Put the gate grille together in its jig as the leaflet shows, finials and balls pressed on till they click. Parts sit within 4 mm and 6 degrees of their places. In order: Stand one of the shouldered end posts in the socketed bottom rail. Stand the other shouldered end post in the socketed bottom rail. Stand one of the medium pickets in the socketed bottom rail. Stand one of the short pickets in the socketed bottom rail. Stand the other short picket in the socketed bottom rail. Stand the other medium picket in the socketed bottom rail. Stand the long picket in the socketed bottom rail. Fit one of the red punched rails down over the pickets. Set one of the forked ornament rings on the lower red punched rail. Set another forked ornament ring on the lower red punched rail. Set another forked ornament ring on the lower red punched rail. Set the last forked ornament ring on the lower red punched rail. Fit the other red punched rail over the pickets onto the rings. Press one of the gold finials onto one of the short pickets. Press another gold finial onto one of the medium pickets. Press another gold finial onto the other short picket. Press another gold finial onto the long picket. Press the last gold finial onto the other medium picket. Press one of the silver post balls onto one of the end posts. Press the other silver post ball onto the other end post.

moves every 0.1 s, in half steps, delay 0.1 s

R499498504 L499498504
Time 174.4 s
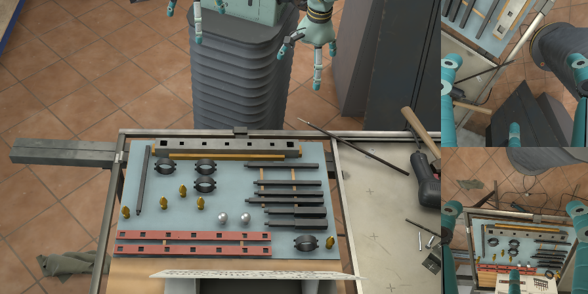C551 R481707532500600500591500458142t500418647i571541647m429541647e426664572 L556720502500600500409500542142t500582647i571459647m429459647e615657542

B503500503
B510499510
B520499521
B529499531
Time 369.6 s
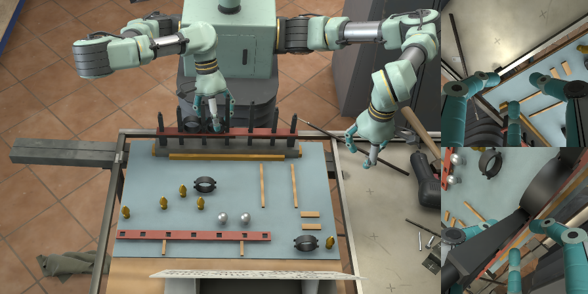C551 R494758486516590460497541591047t500468647i527516646m473516647e421696483 L589746447500600500492500400046t500531647i527484647m474484646e624696508

R497436503e496444502 L499434504e494442495
R497430503e496438502 L497428503e494436495
R497432503e497440500 L497430503e494436495
R497436503e499442499 L497436503e496438493
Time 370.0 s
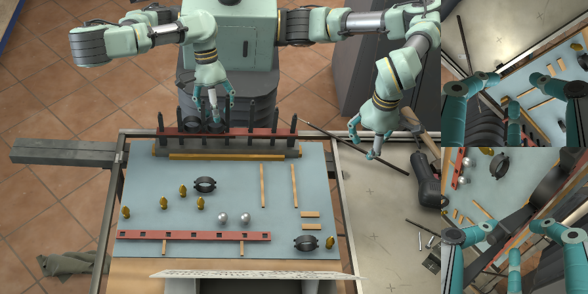C551 R494748486516590460497541591047t500468647i527516646m473516647e421686484 L589735447500600500492500400046t500531647i527484647m474484646e624686508

R499446501e501448496 L497446503e498444493
R499460501e503460494 L497460503e498458493
hold
hold
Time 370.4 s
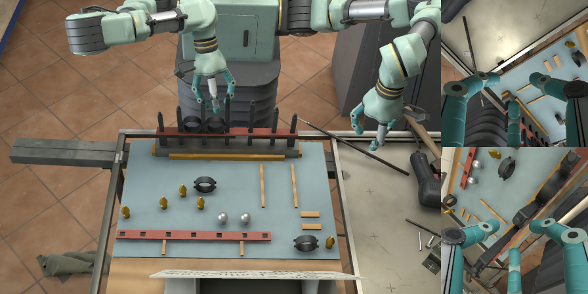C551 R494741486516590460497541591047t500468647i527516646m473516647e421678483 L589728447500600500492500400046t500531647i527484647m474484646e624678508

hold
R497498503
hold
hold
R499472504
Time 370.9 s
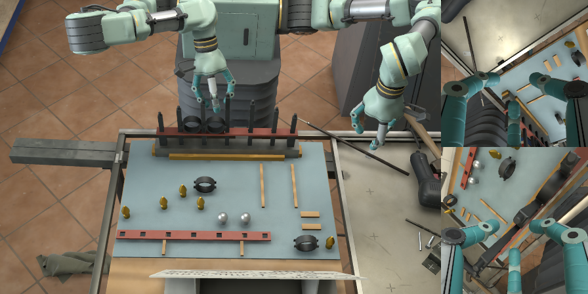C551 R494741486516590460497541591047t500468647i527516646m473516647e421678483 L589728447500600500492500400046t500531647i527484647m474484646e624678508

R499446504
R499414499501500501500
R496398493504500501500t500501500
R491402469510500504500t500505499i495497499m505497499
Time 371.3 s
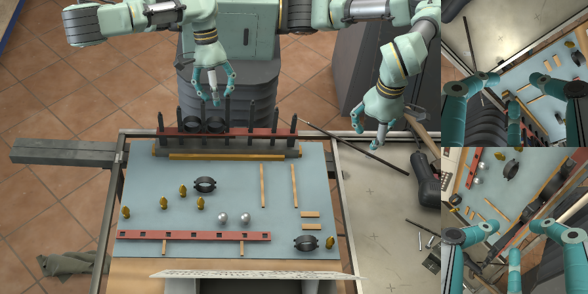C551 R494730486515591461497540591047t500469647i527516646m473516647e419673487 L589728447500600500492500400046t500531647i527484647m474484646e624678508

R486420442514502505500t500502500i499499500m502499500
R477450407519502507500t500505498i495497498m506497498
R473480386521504506500t500499500i501500500m499500500
R471516385521504506500
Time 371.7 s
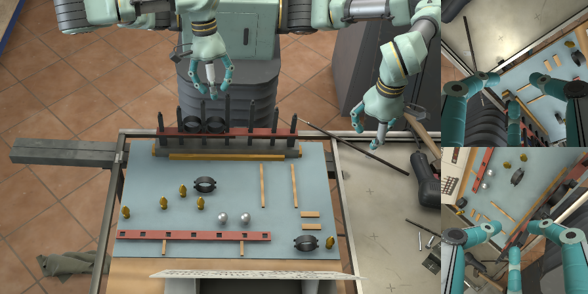C551 R492721474512594469497531595038t500473646i523514645m477514645e415671490 L589728447500600500492500400046t500531647i527484647m474484646e624678508

R474550399521504506500i502501501
R481586427520504508500i501501501m499501501
R486614448520504508500 L499496504
R489630462520504508500
